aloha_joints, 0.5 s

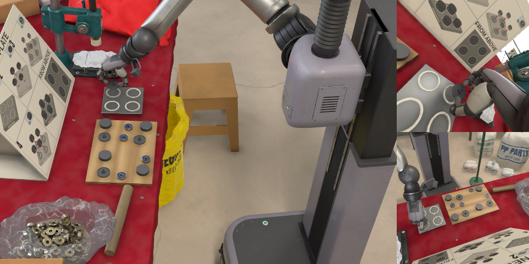R joints 131 39 13 98 69 29 -90, 564 -294 43, 0 0 -100, 94 -35 0, 19, tips 14 17 91, 14 59 92, 5 38 53, -8 36 47. Torso joints 666. Base. Camera 586 1229 1322, -13 -71 -70, -99 14 4
[2.289, 0.677, 0.231, 1.707, 1.202, 0.503, -1.572, 0.23, 0.014, 0.017, 0.091, 0.014, 0.059, 0.092, 0.005, 0.038, 0.053, -0.008, 0.036, 0.047, 0.666, 0.000, 0.000, 0.000]

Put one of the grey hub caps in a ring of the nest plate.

[2.262, 0.684, 0.236, 1.693, 1.183, 0.486, -1.558, 0.04, 0.014, 0.022, 0.089, 0.015, 0.052, 0.089, 0.005, 0.038, 0.053, -0.008, 0.036, 0.047, 0.665, 0.000, 0.000, 0.000]
